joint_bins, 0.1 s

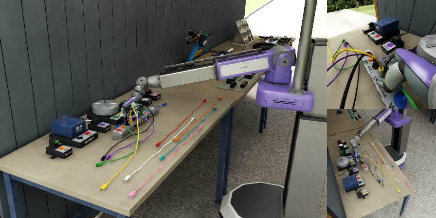R joints -14 77 289 49 -60 -18, 788 353 50, -41 54 -73, 86 49 -13, 0, tips 18 36 105, 19 58 103, 8 32 68, -8 29 63, -17 31 56. Torso joints 693. Base. Camera 110 1986 805, 27 -89 -37, -96 -29 1

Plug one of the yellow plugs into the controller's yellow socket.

128 128 127 128 128 128 1 128 128 128 128 128 128 128 128 128 128 128 128 128 128 128 128 128 128 128
